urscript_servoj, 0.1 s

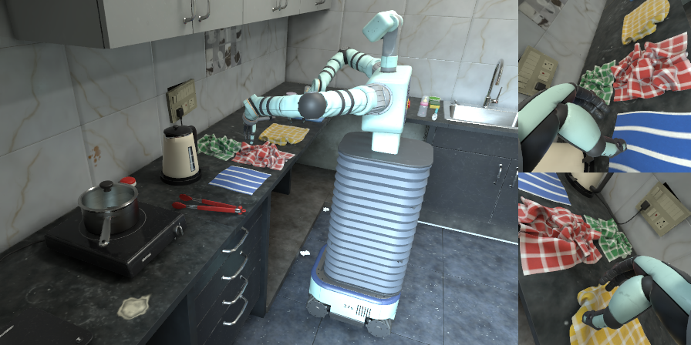R joints 89 66 -99 128 57 -58 93, 434 -132 964, 0 0 -100, 90 43 0, 43, tips 13 11 105, 18 67 105, 3 68 105. L joints 71 83 -75 98 124 -48 -15, 510 303 1003, 0 0 -100, -65 76 0, 43, tips 13 -11 105, 18 -67 105, 3 -67 105. Torso joints 293. Base. Camera -92 1666 1597, 34 -83 -45, -92 -39 2
servoj([1.5580, 1.1508, -1.7285, 2.2282, 0.9981, -1.0104, 1.6289]) # right
rq_move(118) # right
set_thumb([0.013, 0.011, 0.105]) # right
set_index([0.018, 0.067, 0.105]) # right
set_middle([0.003, 0.068, 0.105]) # right
servoj([1.2400, 1.4441, -1.3139, 1.7104, 2.1657, -0.8440, -0.2687]) # left
rq_move(118) # left
set_thumb([0.013, -0.011, 0.105]) # left
set_index([0.018, -0.067, 0.105]) # left
set_middle([0.003, -0.067, 0.105]) # left
set_torso([0.293])
set_base([0.000, 0.000, 0.0000])

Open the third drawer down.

servoj([1.5587, 1.1503, -1.7283, 2.2301, 0.9982, -1.0131, 1.6314]) # right
rq_move(116) # right
set_middle([0.003, 0.067, 0.105]) # right
servoj([1.2390, 1.4461, -1.3133, 1.7123, 2.1665, -0.8430, -0.2701]) # left
rq_move(117) # left
set_thumb([0.013, -0.012, 0.105]) # left
set_base([-0.020, 0.062, -0.0016])
